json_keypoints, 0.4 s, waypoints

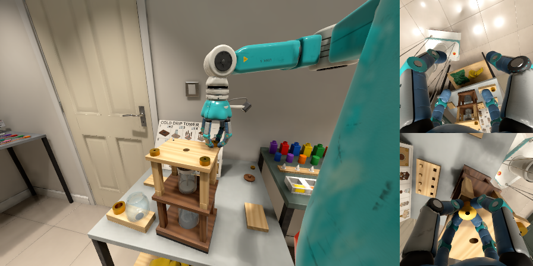R 340 -383 317, 1 0 -100, -4 100 0, 18, tips 0 -15 122, 17 0 122, 0 17 123, -15 0 123. L 307 320 527, 0 0 -100, 63 77 0, 77, tips 0 45 123, 45 0 123, 0 -46 123, -46 0 123. Base. Head -50 20. Camera 136 -71 481, 61 -72 -34, -77 -64 0
{"right": {"points": [338.4, -383.4, 436.9, 340.5, -402.1, 316.8, 339.1, -363.7, 317.0], "thumb": [0.0, -14.7, 122.0], "index": [17.0, 0.0, 122.4], "middle": [0.0, 17.1, 122.6], "ring": [-14.8, 0.0, 122.7]}, "left": {"points": [306.3, 319.8, 646.7, 337.6, 357.3, 526.8, 275.9, 281.9, 526.7], "thumb": [0.0, 45.4, 122.7], "index": [45.0, 0.0, 122.7], "middle": [0.0, -45.5, 122.8], "ring": [-46.0, 0.0, 123.3]}, "base": [0.0, 0.0, 0.000], "head": [-0.871, 0.348]}

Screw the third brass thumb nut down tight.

{"right": {"points": [338.4, -383.2, 437.7, 340.5, -403.5, 317.6, 338.8, -362.0, 317.8], "thumb": [0.0, -17.2, 122.2], "index": [19.3, 0.0, 122.6], "middle": [0.0, 19.4, 122.8], "ring": [-17.3, 0.0, 122.9]}, "left": {"points": [306.3, 319.8, 647.3, 337.9, 357.5, 527.5, 276.0, 281.8, 527.2], "thumb": [0.0, 45.3, 122.7], "index": [45.3, 0.0, 122.5], "middle": [0.0, -46.1, 122.7], "ring": [-46.0, 0.0, 123.4]}, "base": [0.2, 0.0, 0.000]}
